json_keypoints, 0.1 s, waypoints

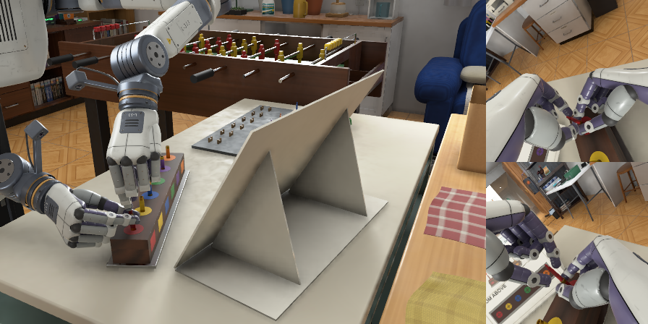R 549 -12 73, 62 74 -27, 76 -64 0, 0, tips 15 38 124, 16 54 126, 6 45 65, -10 42 58, -22 41 53. L 550 -9 108, 0 0 -100, -64 77 0, 4, tips 15 -33 124, 15 -61 125, 7 -44 74, -10 -41 66, -22 -39 59. Base. Camera 1098 -397 448, -58 71 -40, 78 63 0
{"right": {"points": [474.6, -100.0, 106.1, 541.3, -5.2, 73.2, 556.6, -18.1, 73.2], "thumb": [15.1, 37.6, 124.4], "index": [16.3, 53.8, 125.8], "middle": [6.5, 44.6, 64.9], "ring": [-10.2, 42.4, 58.0], "little": [-21.7, 40.8, 52.9]}, "left": {"points": [549.6, -9.6, 228.2, 542.2, 0.1, 108.2, 557.6, -18.2, 108.2], "thumb": [14.6, -33.3, 124.1], "index": [15.5, -60.8, 125.1], "middle": [6.5, -43.6, 74.5], "ring": [-9.6, -40.5, 66.0], "little": [-21.6, -39.4, 59.3]}, "base": [0.0, 0.0, 0.000]}

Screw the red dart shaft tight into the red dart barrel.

{"right": {"points": [475.9, -100.0, 106.4, 541.5, -4.7, 72.8, 556.9, -17.5, 72.8], "thumb": [15.2, 43.5, 122.7], "index": [17.2, 47.9, 123.8], "middle": [6.5, 44.8, 65.4], "ring": [-9.8, 41.9, 59.0], "little": [-20.7, 40.8, 53.9]}, "left": {"points": [551.3, -10.4, 228.8, 541.2, -3.9, 108.9, 561.4, -15.3, 108.8], "thumb": [14.7, -34.5, 124.1], "index": [16.0, -59.6, 125.1], "middle": [6.5, -43.6, 74.7], "ring": [-9.6, -40.6, 66.2], "little": [-21.5, -39.5, 59.0]}, "base": [-0.1, 0.3, 0.001]}
